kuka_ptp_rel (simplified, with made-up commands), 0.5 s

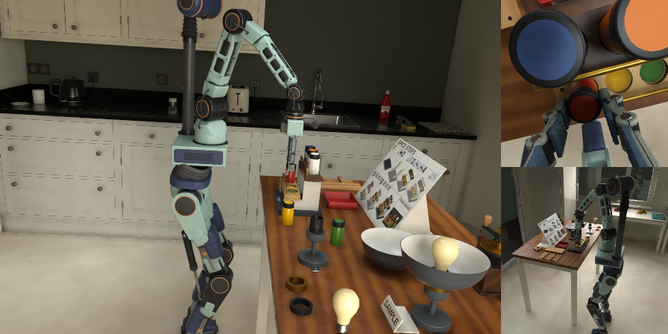R joints 41 13 13 126 -4 41 -24, 355 -176 148, 0 0 -100, -2 -100 0, 38. Torso joints 410. Base. Camera 124 -1819 624, 4 96 -29, 100 -3 6

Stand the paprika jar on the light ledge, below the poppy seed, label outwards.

PTP_REL {A1 0.04, A2 0.04, A3 0.01, A4 -0.02, A5 0.07, A6 -0.06, A7 -0.06}
GRIP(53.6)
